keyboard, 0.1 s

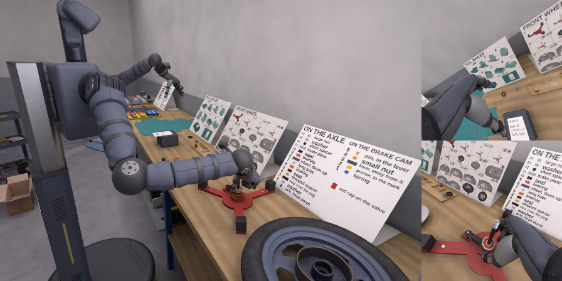R 115 454 757, -27 91 32, 77 0 64, 28, tips 15 17 125, 15 77 126, 6 44 74, -10 40 66, -22 39 59. L -215 204 1370, 0 100 0, -75 0 -67, 96, tips 15 12 123, 21 -106 124, 4 -106 125, -13 -107 122, -28 -104 102. Base. Camera 523, 1 34 94, 100 -2 0

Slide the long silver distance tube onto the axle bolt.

R> d2 r16 s3 x1
